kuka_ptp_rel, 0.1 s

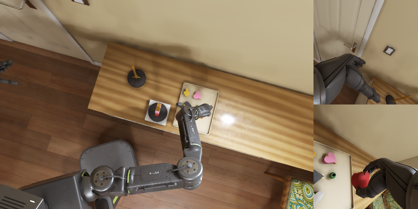R joints 68 105 -108 96 36 -57 92, 229 -707 153, -25 -17 -95, 29 -95 10, 45, tips 13 11 105, 20 68 105, 6 68 105, -8 34 48, -18 34 44. L joints 77 41 -54 106 72 -64 96, 563 38 490, 2 -85 -53, -97 -15 20, 81, tips 13 10 103, 18 -89 104, 3 -89 105, -11 -90 102, -24 -88 86. Torso joints 810. Base. Camera 192 -432 1357, 12 -4 -99, -27 -96 1

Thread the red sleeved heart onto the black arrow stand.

R: PTP_REL {A1 1.08, A2 0.03, A3 2.51, A4 0.60, A5 0.65, A6 -1.07, A7 -0.23}
R: GRIP(30.3)
